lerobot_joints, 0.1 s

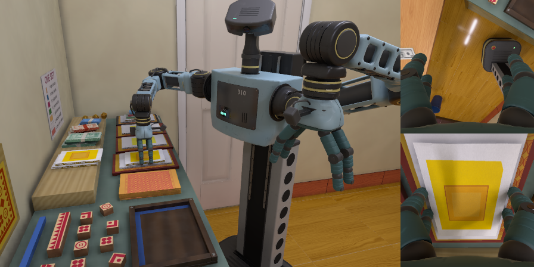R joints 82 86 -93 137 81 -83 -15, 328 -292 -12, 0 0 -100, 41 91 0, 112, tips 19 -64 131, 19 65 131, -19 65 131, -19 -64 131. L joints 11 113 9 102 -63 104 -75, 367 435 235, 0 0 -100, 0 -100 0, 112, tips 19 66 131, 19 -66 131, -19 -66 131, -19 66 131. Torso joints 621. Base. Camera 829 676 472, -60 -73 -34, -78 63 1
{"right_j1.pos": 81.7, "right_j2.pos": 86.5, "right_j3.pos": -92.9, "right_j4.pos": 136.9, "right_j5.pos": 81.2, "right_j6.pos": -82.8, "right_j7.pos": -14.9, "right_grip.pos": 100, "right_thumb_x.pos": 18.6, "right_thumb_y.pos": -63.6, "right_thumb_z.pos": 130.8, "right_index_x.pos": 18.6, "right_index_y.pos": 65.1, "right_index_z.pos": 130.6, "right_middle_x.pos": -18.6, "right_middle_y.pos": 64.7, "right_middle_z.pos": 130.5, "right_ring_x.pos": -18.6, "right_ring_y.pos": -64.1, "right_ring_z.pos": 130.7, "left_j1.pos": 11.0, "left_j2.pos": 112.8, "left_j3.pos": 8.5, "left_j4.pos": 102.4, "left_j5.pos": -63.0, "left_j6.pos": 103.5, "left_j7.pos": -74.8, "left_grip.pos": 100, "left_thumb_x.pos": 18.6, "left_thumb_y.pos": 66.1, "left_thumb_z.pos": 131.0, "left_index_x.pos": 18.6, "left_index_y.pos": -66.1, "left_index_z.pos": 131.0, "left_middle_x.pos": -18.6, "left_middle_y.pos": -66.1, "left_middle_z.pos": 131.0, "left_ring_x.pos": -18.6, "left_ring_y.pos": 66.1, "left_ring_z.pos": 131.0, "t1.pos": 621.2, "forward.pos": 0.0, "left.pos": 0.0, "turn_left.pos": 0.0}

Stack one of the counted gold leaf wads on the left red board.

{"right_j1.pos": 82.7, "right_j2.pos": 86.9, "right_j3.pos": -91.7, "right_j4.pos": 137.3, "right_j5.pos": 82.9, "right_j6.pos": -84.2, "right_j7.pos": -15.2, "right_grip.pos": 100, "right_thumb_x.pos": 18.6, "right_thumb_y.pos": -70.2, "right_thumb_z.pos": 128.4, "right_index_x.pos": 18.6, "right_index_y.pos": 71.1, "right_index_z.pos": 128.1, "right_middle_x.pos": -18.6, "right_middle_y.pos": 71.2, "right_middle_z.pos": 128.0, "right_ring_x.pos": -18.6, "right_ring_y.pos": -70.6, "right_ring_z.pos": 128.3, "left_j1.pos": 11.1, "left_j2.pos": 112.7, "left_j3.pos": 8.5, "left_j4.pos": 102.4, "left_j5.pos": -63.0, "left_j6.pos": 103.5, "left_j7.pos": -74.8, "left_grip.pos": 100, "left_thumb_x.pos": 18.6, "left_thumb_y.pos": 66.1, "left_thumb_z.pos": 131.0, "left_index_x.pos": 18.6, "left_index_y.pos": -66.1, "left_index_z.pos": 131.0, "left_middle_x.pos": -18.6, "left_middle_y.pos": -66.1, "left_middle_z.pos": 131.0, "left_ring_x.pos": -18.6, "left_ring_y.pos": 66.1, "left_ring_z.pos": 131.0, "t1.pos": 621.2, "forward.pos": -0.3, "left.pos": 0.0, "turn_left.pos": 0.0}
